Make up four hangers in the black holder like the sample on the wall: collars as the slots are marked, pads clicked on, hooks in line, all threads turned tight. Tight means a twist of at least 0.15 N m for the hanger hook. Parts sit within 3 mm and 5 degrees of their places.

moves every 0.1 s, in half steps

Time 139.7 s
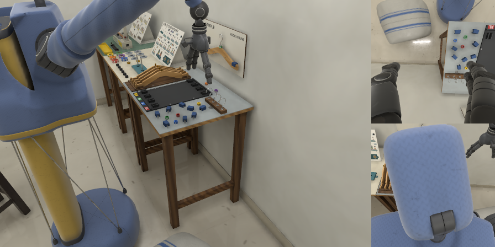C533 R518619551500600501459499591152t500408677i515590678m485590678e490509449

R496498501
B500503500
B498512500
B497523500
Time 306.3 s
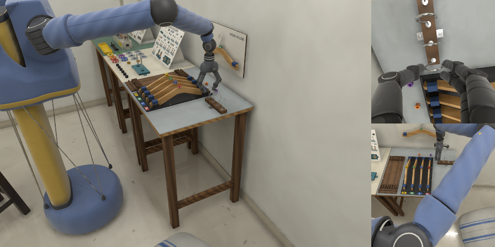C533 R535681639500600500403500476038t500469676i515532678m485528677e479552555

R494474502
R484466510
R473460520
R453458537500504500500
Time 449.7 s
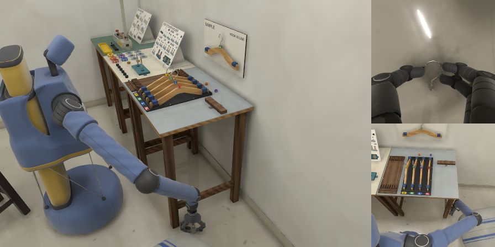C533 R504902551500600500400500499033t500471659i515527660m485525659e450735501

R499450498
R503442495498502501500
R506436494
R510424486501502502500
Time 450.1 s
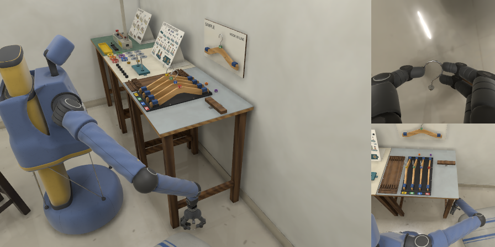C533 R505889549500600500400500500033t500471659i515527660m485525659e449728495

R516408480501504502500
R520398477500504500500
R518392477500504500500e492442463
R518388477501506502500
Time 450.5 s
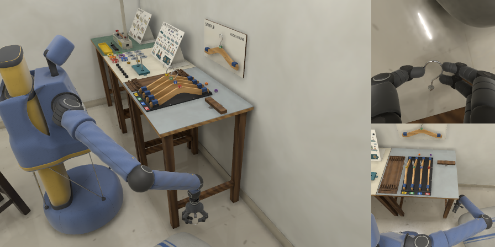C533 R508868544501600500400501503033t500471659i515527660m485525659e446716486

R517388482499510503500
R511390490499516503500
R509386495501522502500
R506384500501526502500
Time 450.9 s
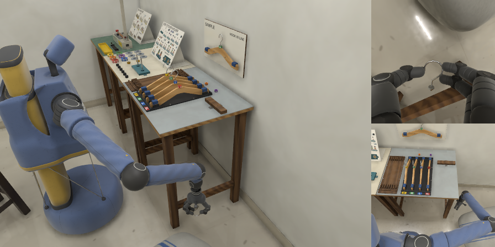C533 R511844542501600501401500517033t500471659i515527660m485525659e443706478

R505386503498526501500t500504498m500499500
R505386503498526501500e496460487
R505386503499526503500
R507384502499526503500
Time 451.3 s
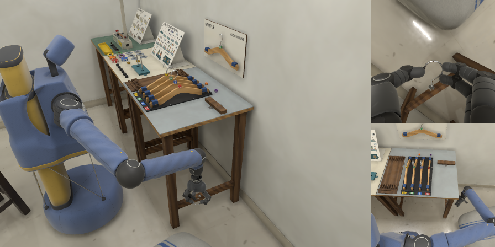C533 R512820543501600500406501535033t500471659i515528660m485525660e440697473

R505384503499526503500t500505498i500495499m500497499
R505386503501526502500
R506392504501526502500
R505412503499520503500
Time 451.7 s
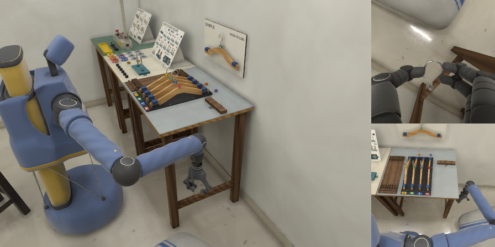C533 R513797543501600501415500552033t500471659i515527660m485525660e437690470

R503436503499514503500
R503452501499512503500e508480506
R503454501498512501500e505468503
R501450502498510501500
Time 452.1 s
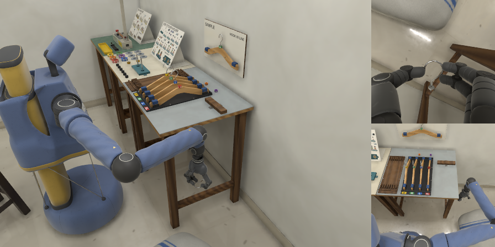C533 R514787543500600500420500559033t500471659i515527660m485525660e438685470

R500450500500510500500
R503452501500510500500
R503452501500510500500
R501450502498510501500e504440507
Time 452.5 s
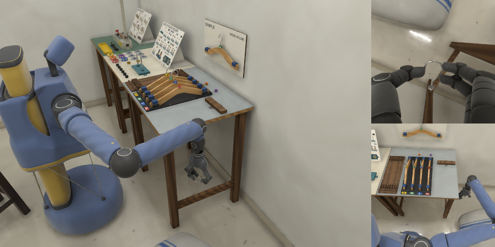C533 R514777543500600500424500565033t500471659i515527660m485525660e438679470

R500450500498512501500e504440507
R502442499498514501500e502438506
R500454500e502460506
Re501488502
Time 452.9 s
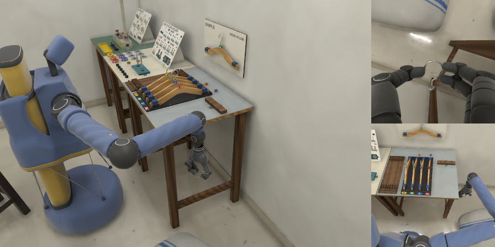C533 R514768543500600500429500570033t500471659i515527660m485525660e438668470

hold
hold
hold
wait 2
R499496503
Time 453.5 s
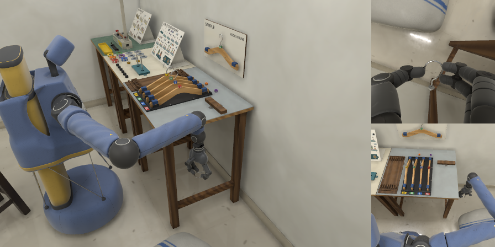C533 R514769543500600500429500570033t500471659i515527660m485525660e438667471

hold
hold
hold
R498494501
R498488501e499496498
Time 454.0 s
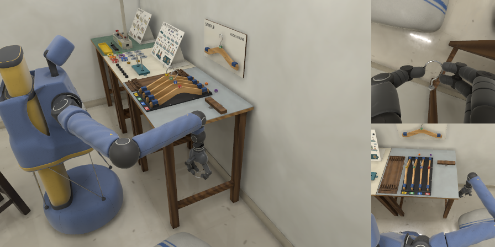C533 R514768543500600500429500570033t500471659i515527660m485525660e438667471

R498482501e499488498
R499476503e499478498
R499472503i500494497e503476501
R498462501e500468500
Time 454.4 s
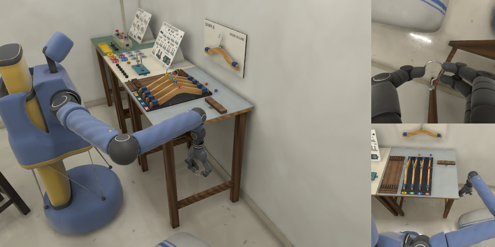C533 R515763543500600500429500570033t500471659i515527660m485525660e438663471

R498456501e500466500
R498450501e499466498
R498448501e499460498
R498450501e500458500
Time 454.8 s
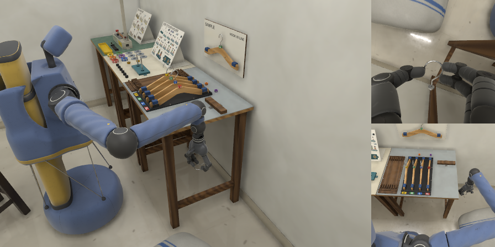C533 R514753543500600500429500570033t500471659i515527660m485525660e438654471

R498458501e500464500
R498466501e502470499
R498462501e503466501
R498452501e500458500
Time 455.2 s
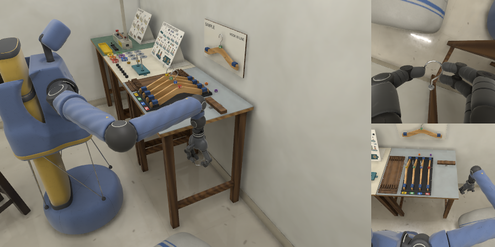C533 R515745543500600500429500570033t500471659i515527660m485525660e438646471

R498458501e500464500
R498462501e499470498
R498464501e501466497
R499454503e499458498
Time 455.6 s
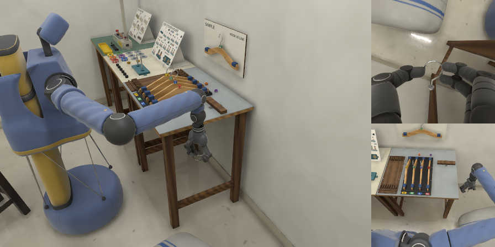C533 R514737543500600500429500570033t500471659i515527660m485525660e438638471

R497452503e500458500
R498458501e500466500
R498464501e501472497
R498460501e501464497
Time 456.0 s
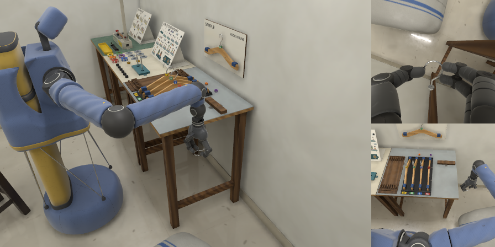C533 R514729543500600500429500570033t500471659i515527660m485525660e438630471

R498454501e502456499
R498452501e500456500
R498458501e500464500
R499462503e499468498
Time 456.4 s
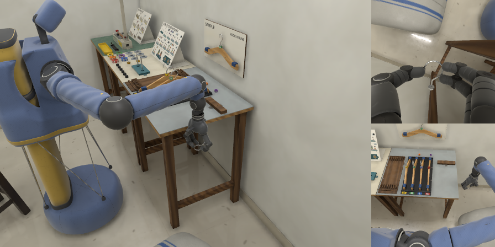C533 R515720543500600500429500570033t500471659i515527660m485525660e438621471

R498462501e501466497
R498454501e499460498
R496452501e500460500
R497458503e499464498
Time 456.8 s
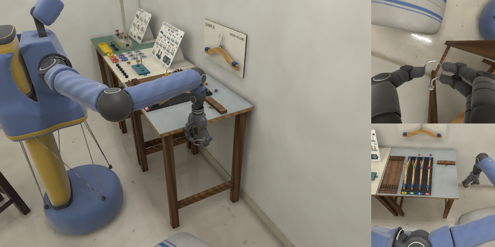C533 R514712543500600500429500570033t500471659i515527660m485525660e438613471

R499460503e503466501
R498454501e499460498
R498454501e499460498
R498454501e499460498
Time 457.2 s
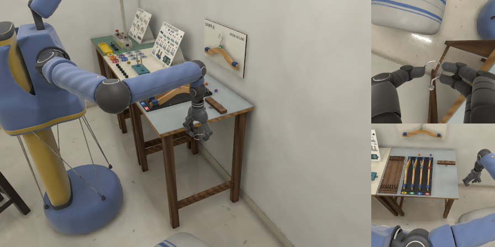C533 R515703543500600500429500570033t500471659i515527660m485525660e438604471

R498454501e500458500
R496458501e500464500
R496462501e499470498
R498460501e501464497
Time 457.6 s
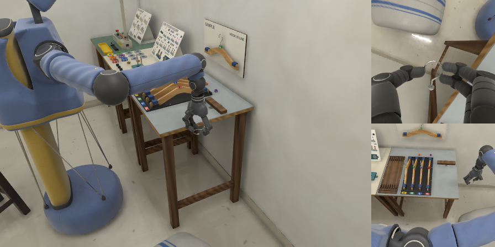C533 R514695543500600500429500570033t500471659i515527660m485525660e438596471

R498454501e502458499
R497450503e502456499
R496450501e500458500
R498458501e500464500
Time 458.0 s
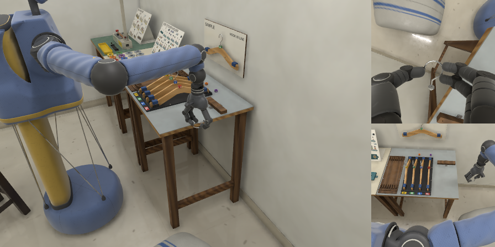C533 R514685543500600500429500570033t500471659i515527660m485525660e438586471

R498466501e499470498
R498462501e503468501
R498454501e499460498
R497452503e500458500
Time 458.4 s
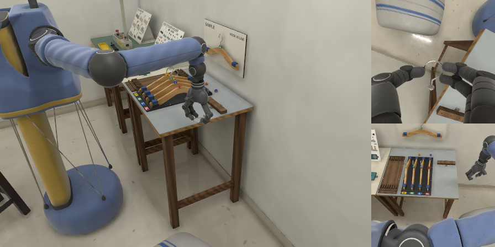C533 R515677543500600500429500570032t500471659i515527660m485525660e438578471

R496460501e500464500
R498464501e499470498
R498468501e501468497
R499472503e503468501
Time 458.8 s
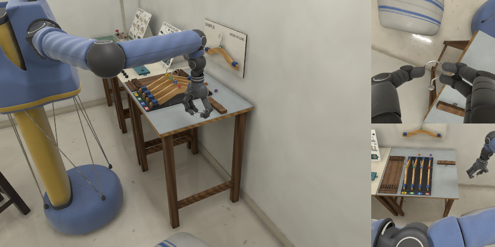C533 R515670543500600500429500570032t500471659i515527660m485525660e438571471

R497478503e503478501
R496484501e499490498
hold
hold
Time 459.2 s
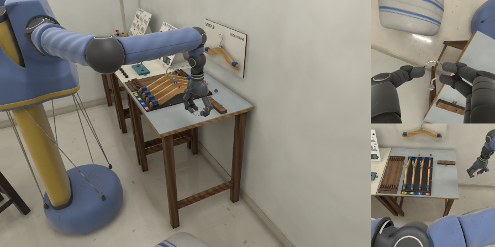C533 R515669543500600500429500570032t500471659i515527660m485525660e438567471

hold
hold
R494486515500512500500e507490508
R491474530501524502500e515474518
R489460548499534503500e522460528
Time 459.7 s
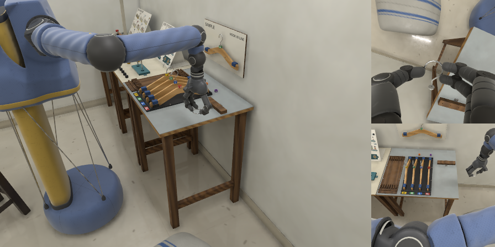C533 R514667546499600500435499576032t500471659i515527660m485525660e439564472

R486454558497542503500e527454535
R485450562497546505500e532452544
R484448565497550505500e530450545
R483448569497550505500e528450546
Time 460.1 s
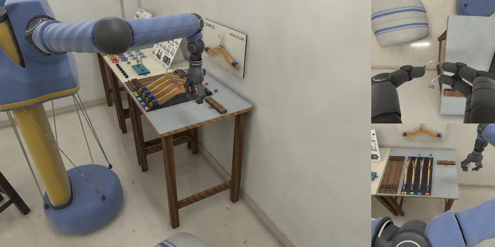C533 R511657559496600499464500593032t500471659i515527660m485525660e445554481

R482452571498550507500e529452549
R484458577501548515500e531440561
R485464581503544522500e533430573
R487470589507540527500e536452575
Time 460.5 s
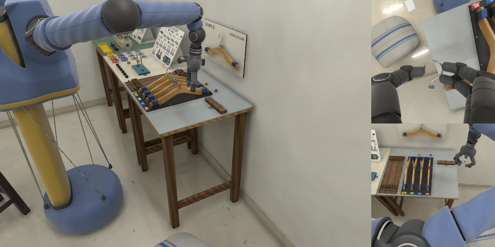C533 R508648576486599502499498600032t500471659i515527660m485525660e451540494

R486474591508540529500e539486565
R485478594508540531500e539504561
R486478596511540532500e532494559
R485480594511540532500e527500548
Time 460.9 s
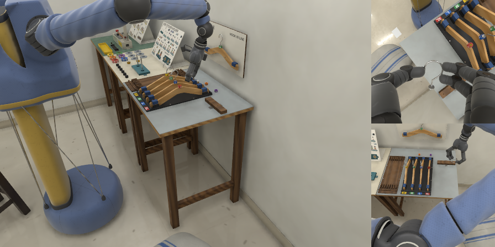C533 R505644596467593514529496596032t500471659i515527660m485525660e459536507

R482478592511540532500
R482484586513538532500
R484490577515538531500
R483498563524534528500
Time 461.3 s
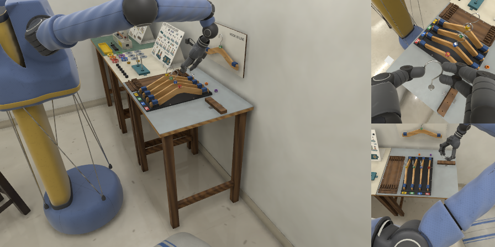C533 R502640615453583531555500583032t500471659i515527660m485525660e463543512

R480502553534530527500
R479506543540528525500
R479508537539528523500
R481508532537528521500
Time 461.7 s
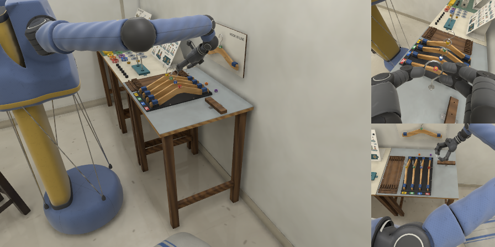C533 R498641626449563558571493570032t500471659i515527660m485525660e460563498

R482506529534526520500
R484506528534524518500
R484506527532522519500
R485506524531522517500
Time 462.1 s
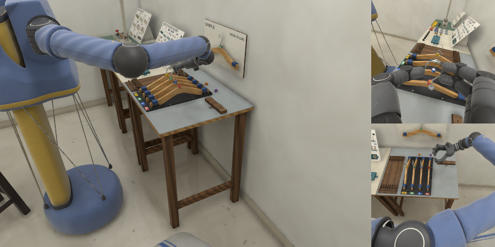C533 R495642633452542577583491556032t500471659i515527660m485525660e453581486

R485508524531522517500
R483510525529522518500
R485512524528524516500
R485522524528522516500e472560478
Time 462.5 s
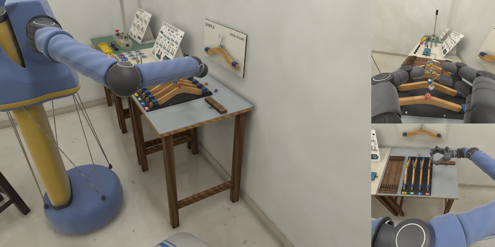C533 R493644639461520590591492542032t500471659i515527660m485525660e446594479

R487534523527522516500
R486544522524520515500
R489548512518514509500
R494542502
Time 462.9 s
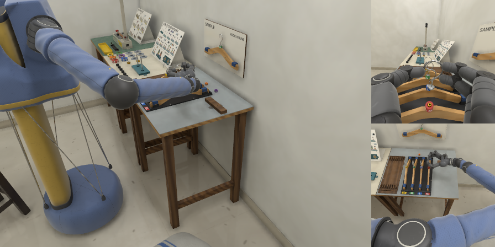C533 R490653643470503595595496530032t500471659i515527660m485525660e443606479

R497524499
hold
hold
R498500501500502500500
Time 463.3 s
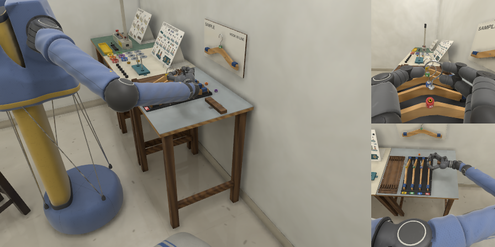C533 R490656643471501596596496529032t500471659i515527660m485525660e443608479

R499508498
R500516494
R500520494
R499520496499502498500
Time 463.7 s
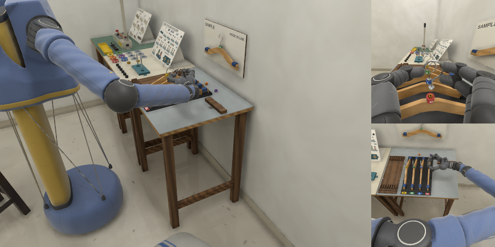C533 R491659642472501596596496528032t500471659i515527660m485525660e443609479

R497512499
hold
R498498501
hold
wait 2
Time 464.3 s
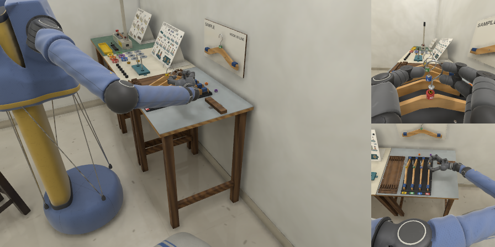C533 R491661641473502596596495527032t500471659i515527660m485525660e443609479

R496496501t500506497i500495499m500498500
hold
hold
R496498501
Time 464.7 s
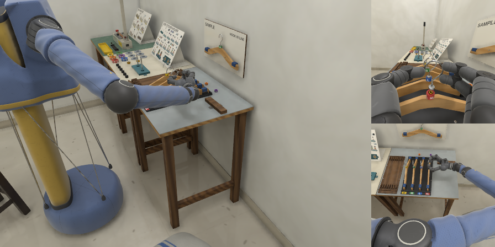C533 R491661641473502596596495527032t500472659i515528661m485525661e443609479

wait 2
R496498499
R496500499
R496502499
R498504501
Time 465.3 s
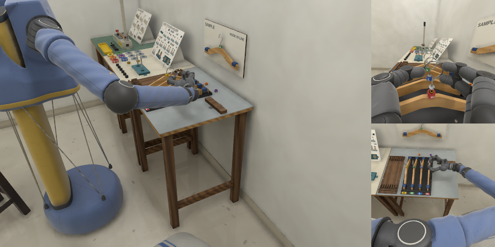C533 R491662641473502596596495527032t500472659i515528661m485525661e442610479

R498504501
R498504501
R496502501
R496502501
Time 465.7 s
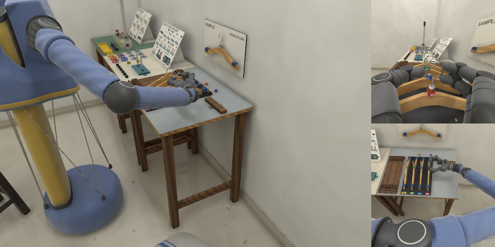C533 R491663641473502596596495527032t500472659i515528661m485525661e442610479

hold
hold
R498498501
hold
hold
Rt500505498i500494497m500496498
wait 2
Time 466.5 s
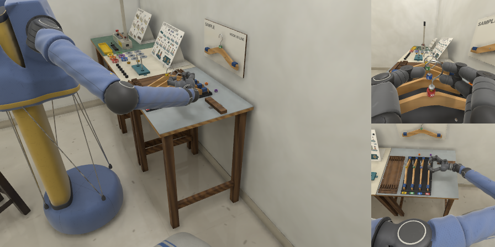C533 R491663641473502596596495527032t500472659i515528660m485525661e443610479

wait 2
Rt500504499i500496499m500498499
Rt500501500i500499500m500499500
Rt500499500i500501500m500501500
Rt500497500i500503500m500503500
Rt500496500i500504500m500504500
R496496501t500495500i500505500m500506500
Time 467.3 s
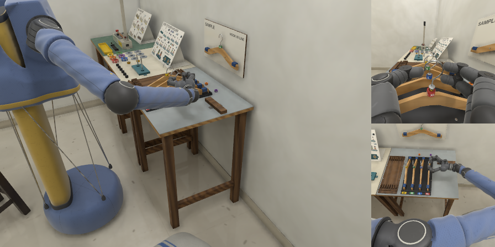C533 R491664641473502596596495527039t500468659i515531661m485528661e443610479

Rt500495500i500505501m500508500
Ri500503500
R499496496m500503499
R503498478
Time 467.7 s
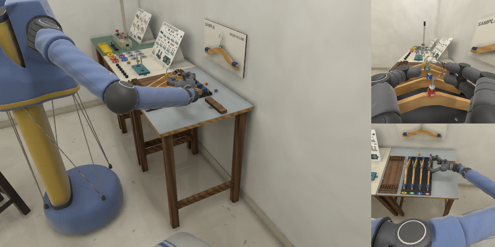C533 R491663640473502596596495527048t500464659i515534661m485535660e442610479

R509492459
R511468452
R511442456497498499500
R507426477489490491500
